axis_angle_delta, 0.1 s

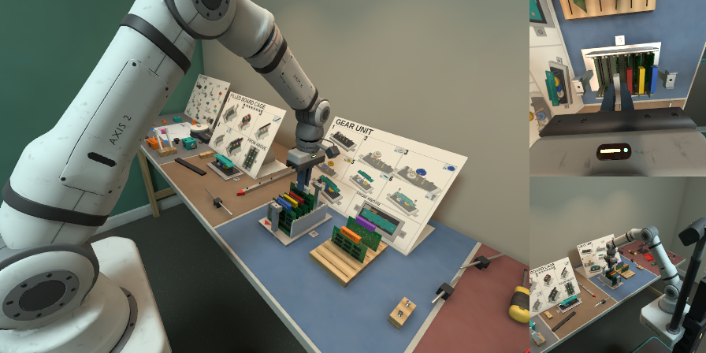R 625 86 133, 0 0 -100, -100 -6 0, 9. Base. Camera 171 -338 517, 51 70 -51, 82 -58 3

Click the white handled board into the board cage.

position: 0.0 0.0 -2.2; rotation: 0.24 -0.94 0.26 0.1; gripper: 0.0
base: 0.0 0.0 0.0
